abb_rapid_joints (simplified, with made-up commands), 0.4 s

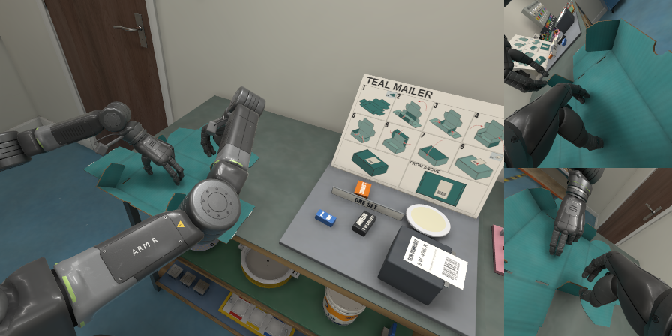R joints 87 17 -57 44 92 -83 -58, 651 -115 894, 0 0 -100, 18 98 0, 20, tips 15 29 124, 23 64 125, 6 64 125, -10 40 66, -21 39 60. L joints 69 23 -58 83 74 -69 -35, 561 20 816, 15 1 -99, -16 99 -1, 85, tips 14 4 124, 24 -98 124, 6 -93 125, -10 -41 64, -21 -39 58. Torso joints 206. Base. Camera 82 -540 1441, 67 36 -65, 49 -87 3
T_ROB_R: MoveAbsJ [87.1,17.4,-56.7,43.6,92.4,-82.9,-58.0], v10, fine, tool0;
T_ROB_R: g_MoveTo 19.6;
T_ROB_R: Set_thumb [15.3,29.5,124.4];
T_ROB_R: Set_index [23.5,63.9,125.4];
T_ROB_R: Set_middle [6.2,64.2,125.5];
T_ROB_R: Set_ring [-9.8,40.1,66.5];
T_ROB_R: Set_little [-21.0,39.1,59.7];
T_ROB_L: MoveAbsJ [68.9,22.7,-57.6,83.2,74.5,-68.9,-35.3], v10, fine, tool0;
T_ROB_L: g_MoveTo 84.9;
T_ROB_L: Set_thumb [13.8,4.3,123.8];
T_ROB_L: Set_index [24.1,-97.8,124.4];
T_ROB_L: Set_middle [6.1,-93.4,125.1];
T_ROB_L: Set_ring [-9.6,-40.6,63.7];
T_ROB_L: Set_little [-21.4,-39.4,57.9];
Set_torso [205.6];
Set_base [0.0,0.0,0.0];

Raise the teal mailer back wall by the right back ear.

T_ROB_R: MoveAbsJ [84.6,17.0,-56.5,42.4,91.5,-80.9,-60.2], v80, fine, tool0;
T_ROB_R: g_MoveTo 7.1;
T_ROB_R: Set_thumb [15.3,35.6,124.4];
T_ROB_R: Set_index [23.5,56.3,125.5];
T_ROB_R: Set_middle [6.1,56.1,125.5];
T_ROB_R: Set_ring [-9.9,40.1,66.7];
T_ROB_R: Set_little [-20.8,38.7,59.3];
T_ROB_L: MoveAbsJ [67.9,22.8,-58.3,82.4,73.8,-68.4,-36.0], v30, fine, tool0;
T_ROB_L: g_MoveTo 69.7;
T_ROB_L: Set_thumb [14.8,-1.7,124.7];
T_ROB_L: Set_index [23.7,-93.6,125.2];
T_ROB_L: Set_middle [6.1,-93.7,125.1];
T_ROB_L: Set_ring [-10.1,-40.9,63.6];
T_ROB_L: Set_little [-21.4,-39.4,57.0];
Set_torso [204.8];
